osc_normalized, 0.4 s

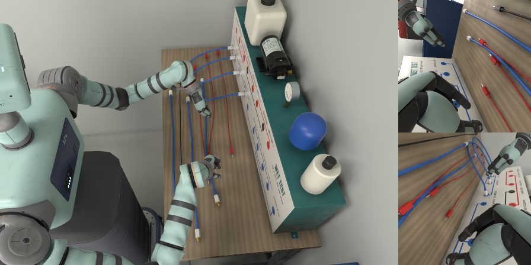R 514 54 132, 54 -7 -84, 13 99 0, 12, tips 13 22 105, 13 56 106, 6 37 62. L 505 319 136, 54 8 -84, -15 99 0, 12, tips 13 -22 104, 13 -56 106, 6 -37 62. Base. Camera 408 -380 1011, 5 57 -82, 100 -8 0

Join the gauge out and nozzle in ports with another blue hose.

[-0.020, -0.037, -0.002, 0.013, -0.025, -0.430, 0.71, 0.000, 0.000, 0.000, 0.000, 0.000, 0.000, 0.000, 0.000, 0.000, -0.007, 0.080, -0.012, -0.001, -0.021, 0.443, 0.72, 0.000, 0.000, 0.000, 0.000, 0.000, 0.000, 0.000, 0.000, 0.000, 0.000, 0.000, 0.000]
